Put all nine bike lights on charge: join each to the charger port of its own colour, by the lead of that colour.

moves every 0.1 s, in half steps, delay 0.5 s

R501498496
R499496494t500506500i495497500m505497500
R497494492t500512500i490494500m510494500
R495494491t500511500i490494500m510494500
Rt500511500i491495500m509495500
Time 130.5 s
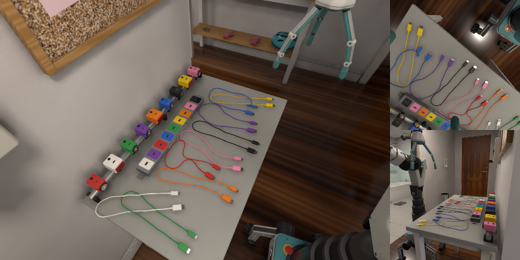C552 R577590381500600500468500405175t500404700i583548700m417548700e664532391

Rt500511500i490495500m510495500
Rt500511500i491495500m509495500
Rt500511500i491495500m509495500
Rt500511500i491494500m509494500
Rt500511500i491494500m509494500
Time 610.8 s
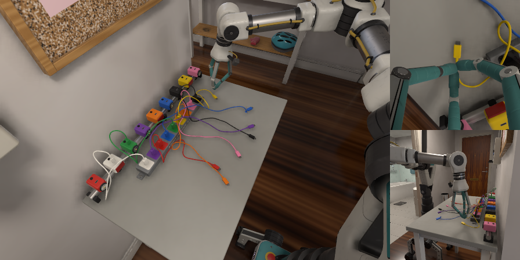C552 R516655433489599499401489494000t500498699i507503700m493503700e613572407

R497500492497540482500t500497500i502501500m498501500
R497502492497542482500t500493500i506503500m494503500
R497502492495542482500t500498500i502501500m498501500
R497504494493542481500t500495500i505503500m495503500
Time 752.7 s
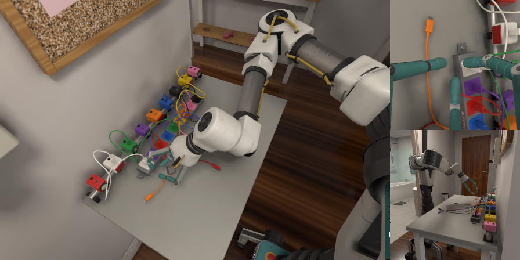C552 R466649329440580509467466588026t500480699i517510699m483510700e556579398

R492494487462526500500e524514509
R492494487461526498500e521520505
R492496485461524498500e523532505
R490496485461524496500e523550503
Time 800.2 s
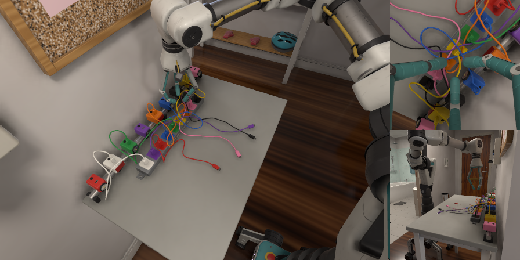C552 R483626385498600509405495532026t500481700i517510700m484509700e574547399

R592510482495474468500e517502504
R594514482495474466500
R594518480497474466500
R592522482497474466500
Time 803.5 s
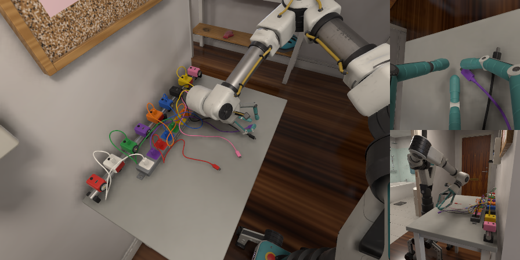C552 R550660384568568528438573473020t500484700i514508700m486508699e571563403

Rt500505500i500502500m501500500
R502502498502502500500t500505500i500502500m500501500
R499502496t500505500
R499504496t500505500
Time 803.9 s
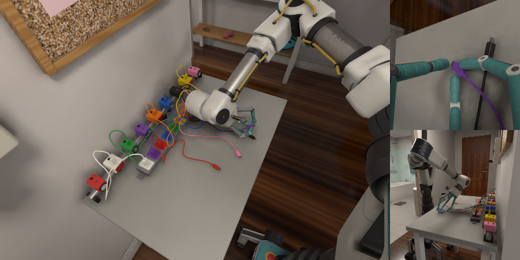C552 R549665385567569528437573473016t500485700i512506699m487508699e569567403

R497506496500500500500t500501500i498501500m501501500
R497508496t500503498i493499498m507499498
R497508496t500508496i488497496m512497496
Rt500510496i488498496m512498497
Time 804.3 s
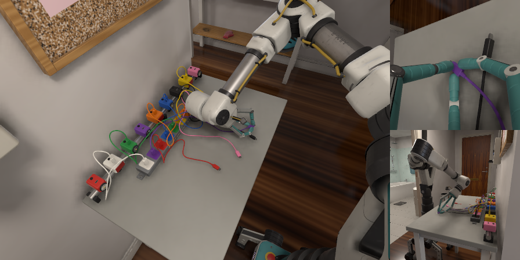C552 R549666385567569528437573474010t500492700i512505700m488505699e569567403

R499506496m511500497
Rt500509497
Ri489500497
hold
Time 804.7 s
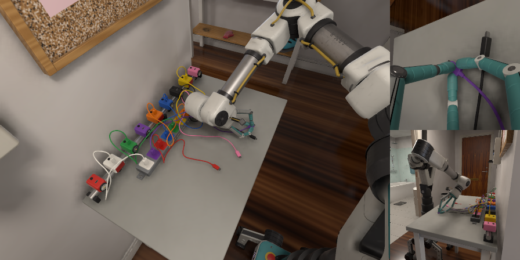C552 R548667385568568528437573474006t500494699i511501699m488502698e568568402

hold
R499502496
R500498498
R499486496
R497472494498500502500e512482502
R492456489497504507500i488498496m511497497e521472503
R486444484496506511500t500503499i487495495m512494496e527468504
R478440475495512519500m513494495e535466505
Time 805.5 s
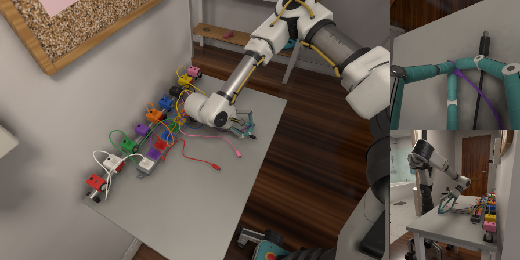C552 R548667385568568528437573474006t500494699i510501698m489502698e567568402

R469442468492516525500m513495495
R462446461490518532500
R459450457491520534500
R455456456491520534500i486496495m513496496
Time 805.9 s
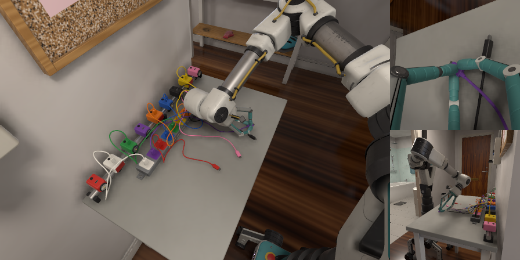C552 R547663384567570526435572474003t500499697i510504699m489505699e569566402

R453462454493522533500
R451466453493522533500m513496495
R450472451495520535500
R448476451495520535500e527490502
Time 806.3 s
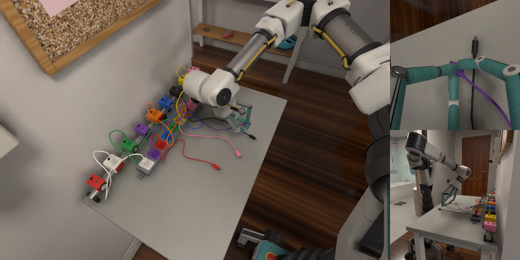C552 R541654378557581517423559477003t500498698i510503699m489504699e575560403

R448480451495520535500t500502499
R446482451497520535500
R444486450499520535500m514497495
R440488448499520535500
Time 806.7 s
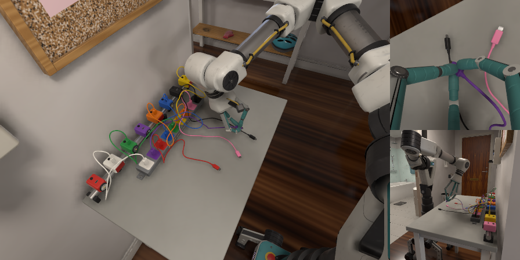C552 R532649370541591507410542485003t500498698i510503699m489504699e581557404

R437494444499518533500
R431496443500516528500i486497495m513497496
R429500444502514526500e460494492
R425502444501514524500
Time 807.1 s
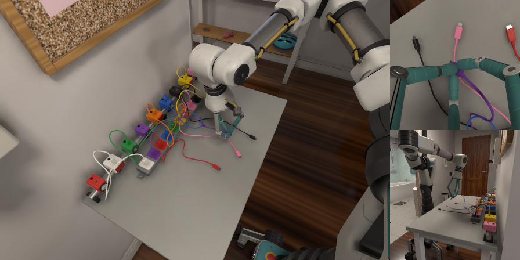C552 R522646361522598501403522496004t500498698i510503699m489504699e584556404

R425506446502514526500t500502500i485497495m514496495
R426510448502514526500
R426514452504514528500
R425516456504516528500i486497495
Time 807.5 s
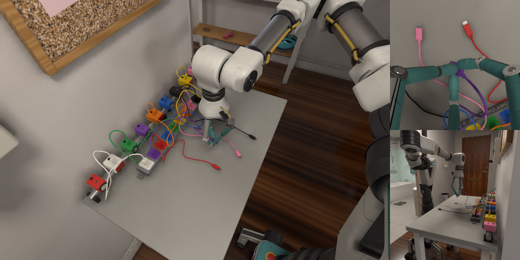C552 R510645352504600500400504506004t500498698i510503699m489504699e582556404

R425520460506516529500
R426524466507518531500e450528487
R429526472509518533500i485497494e454530489
R433530482509518533500
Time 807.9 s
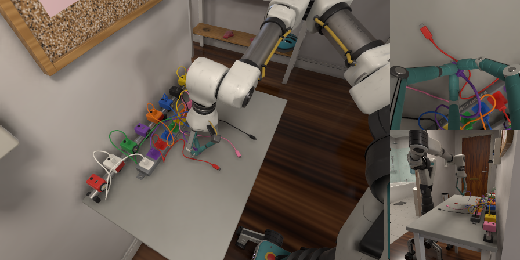C552 R496647344489599502402489514004t500498698i510504699m489504699e572555401

R436530489511518535500m514497495
R445532498511520535500i486497495
R456528502513522536500
R472520504515520536500
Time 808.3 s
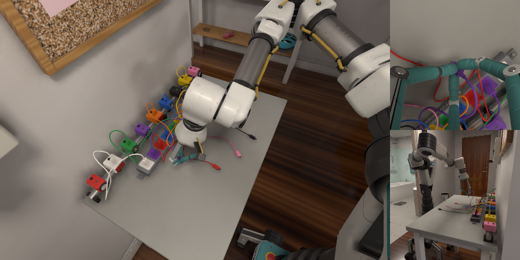C552 R482651338473596507407472523004t500498698i510504699m489504699e562558399

R486512500515518534500m515497495
R492506499514516528500e481540493
R496504499511514523500i485497495e480528491
hold
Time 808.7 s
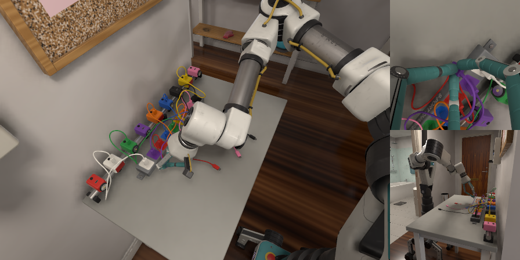C552 R470656337457589517417454531004t500498698i510504699m489504699e554565396

hold
hold
Rm515497494
hold
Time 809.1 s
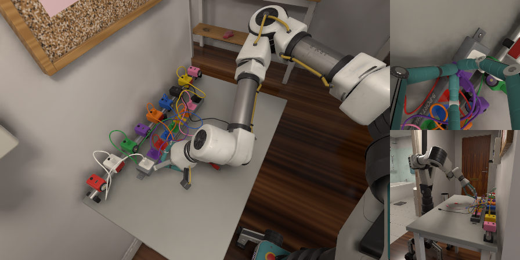C552 R466657338444577529431437535004t500498698i510504699m489504699e549574394

hold
R496504499
R490508501
R486514504
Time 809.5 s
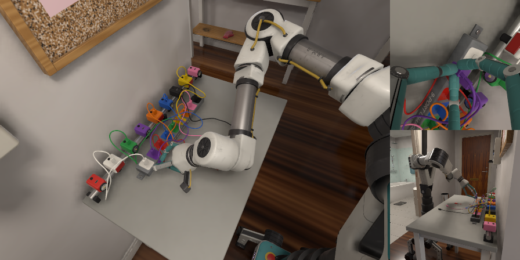C552 R466657339441574532435433536004t500498698i510504699m489504699e547576393

R487516506
R489514506
R488510504
R490506503t500506497i487494495m512495496
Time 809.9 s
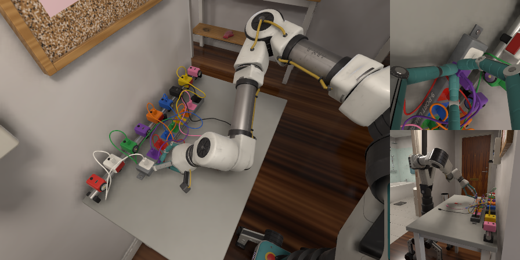C552 R465658339441574532435433536003t500498698i510504699m489504698e547576393

R490502503
Rt500505498
R496498501
hold
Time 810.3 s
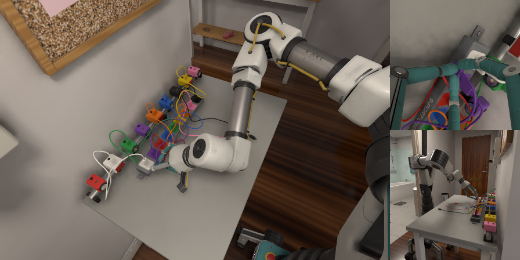C552 R463661340441574532435433536003t500498698i510504699m489505698e546578393

hold
R500498498
R502498498i488496496m512496496
R502500498
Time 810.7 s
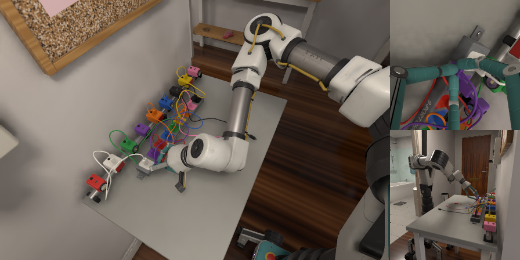C552 R462662341441574532435433536003t500498697i510503699m489504699e546579392

R502502498t500505499m511496497
R500504498t500504499
R498502498
R494498501
R492494503
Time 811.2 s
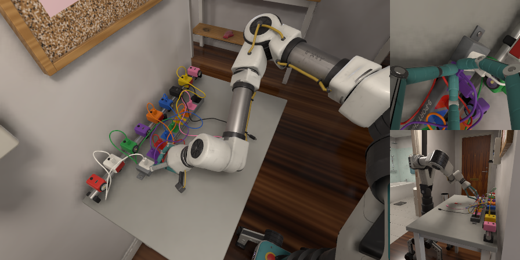C552 R462662340441574532435433536003t500498697i510503699m489504699e546579392

R490492503
R489490506
R489492506
hold
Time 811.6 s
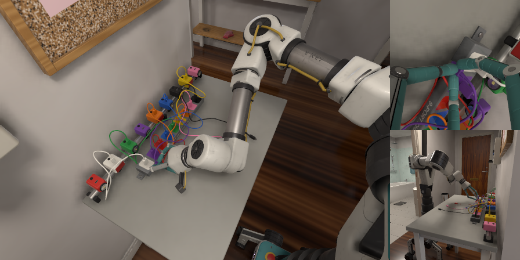C552 R462662340441574532435433536003t500498698i510503699m489504699e546579392

hold
R491492505
R491488505t500503499i492500498m508501498e505490503
R491486505t500496500i498504499m502504499e505490503
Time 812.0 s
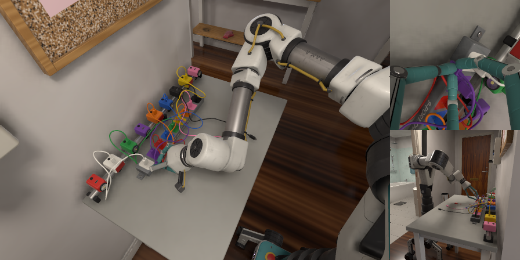C552 R461662341442575532434434536005t500495698i510501699m489501699e546579393

R489486506t500491501i502507501m498507501e505490503
R489486506500500500500t500492501i503508501m498507501e507490503
R489490506497500496500t500494501i503506501m498505501e507486503
R489490506495500491500t500498500i502501500m499501500
R489490506491500483500i500499500
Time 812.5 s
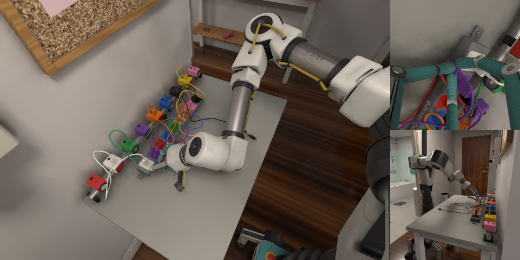C552 R461661341442575531434434536006t500494699i511500699m489501699e546578393

R487490506489500477500t500502499
R485490506486500474500t500504499
R485492506484500470500t500506499
R483494509484502470500t500507499
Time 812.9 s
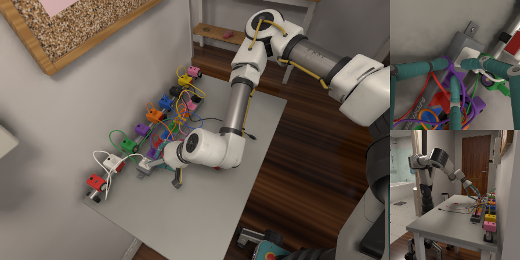C552 R460660342443576531433435536021t500482700i514509700m487508700e547576393

R485496506484502470500t500508498
R487496506484500474500t500510498e488476490
R488496504489500483500t500511498
Rt500512498
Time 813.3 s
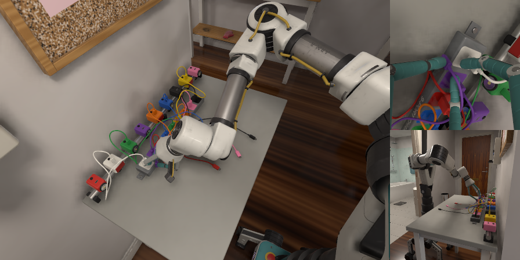C552 R459659343453585525425447540022t500479700i513508700m487508700e547572393

Rt500513497
R494496501500500500500t500513497
Rt500514496
Rt500514496
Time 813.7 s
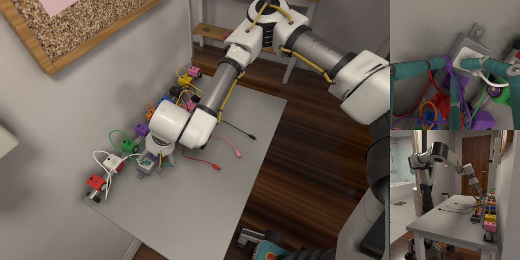C552 R458660343469594517418465545022t500479700i513507700m487508700e545567391

Rt500515496
Rt500515496
Rt500515496
Rt500515496
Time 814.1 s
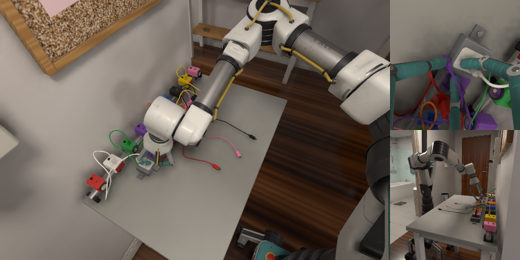C552 R458660343472595515417468545021t500481701i513507700m487508700e544566390

Rt500516496
hold
Rt500516495
Rt500516495
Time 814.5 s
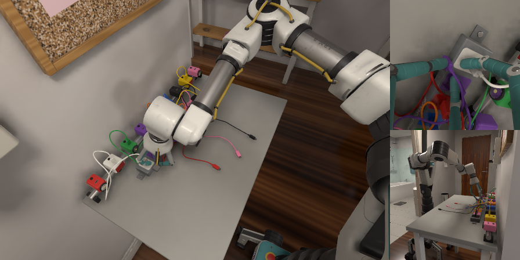C552 R458660343472595515417468545020t500482700i513507700m487508700e544566390

hold
hold
R491498505496500501500t500516495
R489498510488500500500t500512497i499499500m501499500
